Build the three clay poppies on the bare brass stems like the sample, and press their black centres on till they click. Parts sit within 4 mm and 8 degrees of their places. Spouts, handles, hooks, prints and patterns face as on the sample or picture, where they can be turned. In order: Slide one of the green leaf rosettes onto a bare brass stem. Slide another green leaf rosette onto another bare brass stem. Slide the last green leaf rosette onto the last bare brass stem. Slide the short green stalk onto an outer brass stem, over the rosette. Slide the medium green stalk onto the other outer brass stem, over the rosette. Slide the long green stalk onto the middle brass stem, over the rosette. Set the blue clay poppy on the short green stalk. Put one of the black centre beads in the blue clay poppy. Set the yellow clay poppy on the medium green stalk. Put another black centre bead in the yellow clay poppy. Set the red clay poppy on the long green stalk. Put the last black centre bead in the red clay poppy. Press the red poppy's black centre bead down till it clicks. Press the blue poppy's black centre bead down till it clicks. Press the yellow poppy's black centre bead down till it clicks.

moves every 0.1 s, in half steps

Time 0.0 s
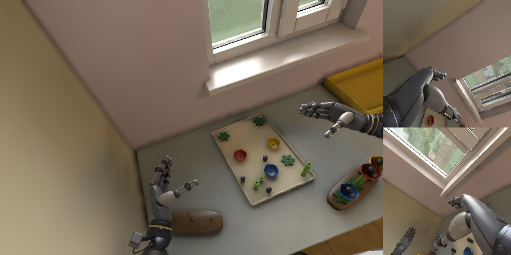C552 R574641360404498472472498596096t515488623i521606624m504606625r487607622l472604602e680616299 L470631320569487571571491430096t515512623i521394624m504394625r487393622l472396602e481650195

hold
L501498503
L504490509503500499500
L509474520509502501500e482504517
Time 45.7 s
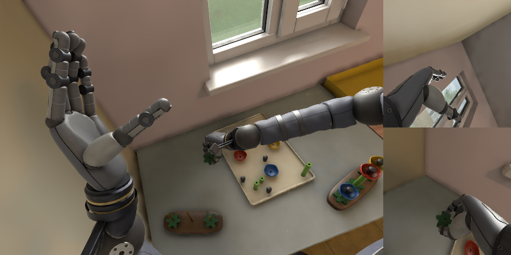C552 R488673352470594481446500584020t516522624i515569626m507545564r490542557l479541552e595612345 L474531299566440545575555462096t515512623i521394624m504394625r487393622l472396602e477642231

R459470405500470500500
R456468405500468500500
R458468404500468500500
R459468405500470500500e452486497
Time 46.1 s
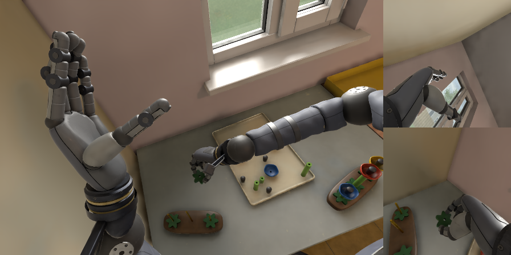C552 R479666331475594475428500569020t516522624i516569626m507545564r490542557l479541552e586611345 L474531299566440545575555462096t515512623i521394624m504394625r487393622l472396602e477642231

R461470411500470500500
R466472423499474501500
R476482443497482500500
R485488468500490500500
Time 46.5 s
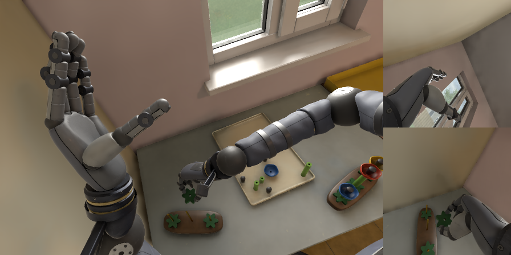C552 R472661315480593471417500556020t516522624i516569626m507545564r490542557l479541552e577608344 L474531299566440545575555462096t515512623i521394624m504394625r487393622l472396602e477642231

R494494487500494500500
hold
hold
hold
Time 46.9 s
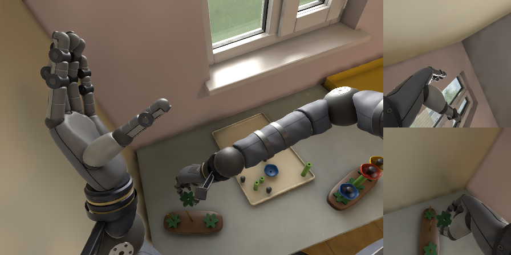C552 R471660312481594470415500553020t516522624i516569626m507545564r490542557l479541552e576608344 L474531299566440545575555462096t515512623i521394624m504394625r487393622l472396602e477642231

R498502491500502500500
R494502478
R491502465
R490504461
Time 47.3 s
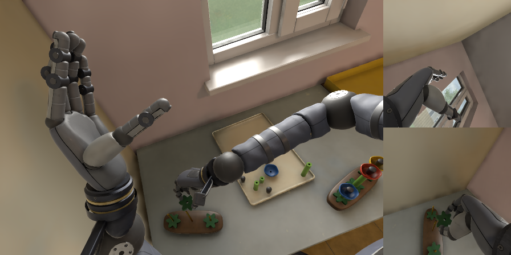C552 R470661308481593470415500553020t516522624i516569626m507545564r490542557l479541552e574610342 L474531299566440545575555462096t515512623i521394624m504394625r487393622l472396602e477642231

R493510471500502500500
R495512486
R499508496
hold
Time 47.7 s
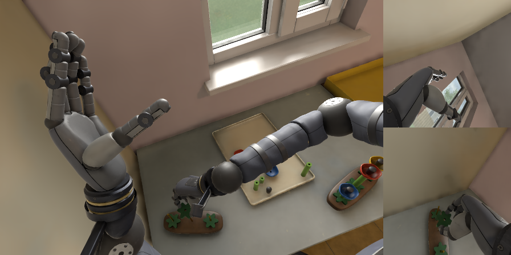C552 R469663304481593470416500554020t516522624i516569626m507545564r490542557l479541552e572612339 L474531299566440545575555462096t515512623i521394624m504394625r487393622l472396602e477642231

hold
hold
R500502500
R500504500
R500508500
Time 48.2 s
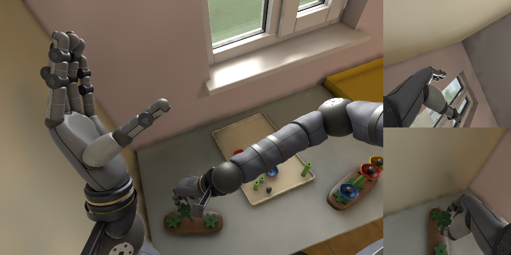C552 R469663304481593470416500554020t516522624i516569626m507545564r490542557l479541552e572612339 L474531299566440545575555462096t515512623i521394624m504394625r487393622l472396602e477642231

R500510500
Re500496503
hold
hold
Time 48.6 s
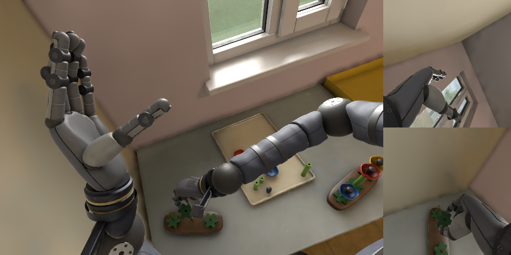C552 R469664304481593470416500554020t516522624i516569626m507545564r490542557l479541552e572612339 L474531299566440545575555462096t515512623i521394624m504394625r487393622l472396602e477642231

hold
R501508501
R501520501
R500538500
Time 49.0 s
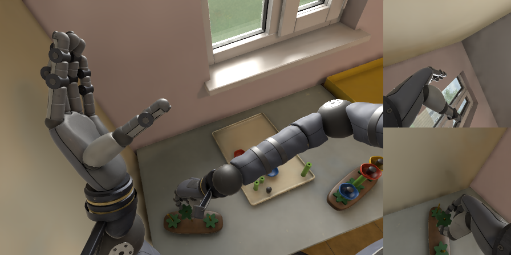C552 R469667304481593470416500554020t516522625i516569626m507545564r490542557l479541552e573613339 L474531299566440545575555462096t515512623i521394624m504394625r487393622l472396602e477642231

R500550500
R500558500
R501562499
R501564499e498520480
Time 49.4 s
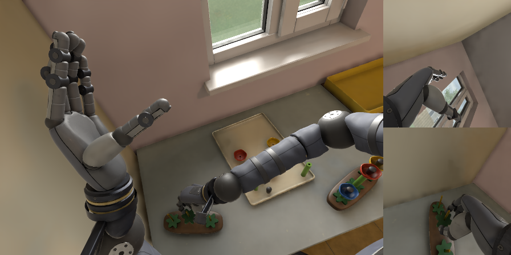C552 R469680304481593470416500554020t516522625i516570626m507545564r490542557l479541552e573618334 L474531299566440545575555462096t515512623i521394624m504394625r487393622l472396602e477642231

R500560500
R500550500
R500540500
R500528500
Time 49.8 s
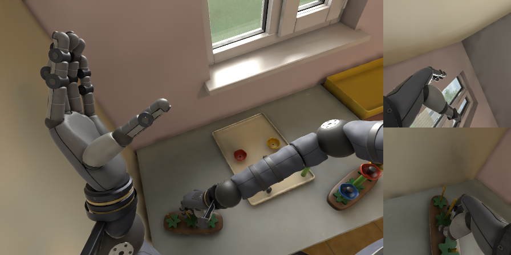C552 R469691304481593470416500554020t516522625i516570626m507545564r490542557l479541552e572622330 L474531299566440545575555462096t515512623i521394624m504394625r487393622l472396602e477642231

R501518501t501505499i500495499
R501508501t500502500i500498500
Rt500499500i500501500
Rt499498500i500502500
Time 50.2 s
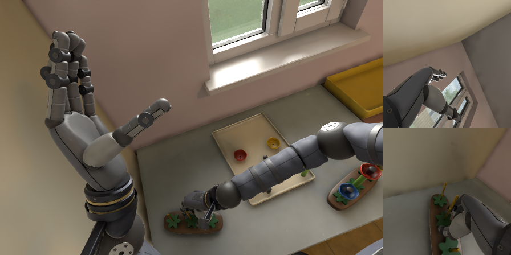C552 R469692305481593470416500554021t516521625i515571626m507545564r490542557l479541552e572623329 L474531299566440545575555462096t515512623i521394624m504394625r487393622l472396602e477642231

Rt500497500i501504500
Rt500497500
Rt500497500i500502500
hold
Rt500498500
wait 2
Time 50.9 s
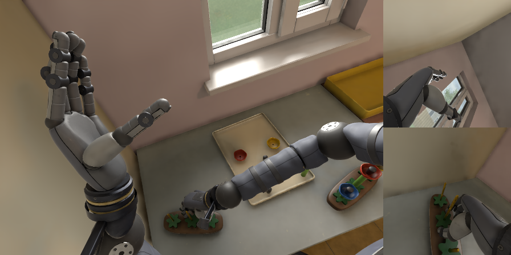C552 R469692305481593470416500554027t516517625i516574626m507545564r490542557l479541552e572623329 L474531299566440545575555462096t515512623i521394624m504394625r487393622l472396602e477642231

R500490500t499500500
R503476500t500501500
R509458508t500502500i500501500m500499504r500498502l500499502
R516446515t500502500m500500506r500499504l500499504e518474535
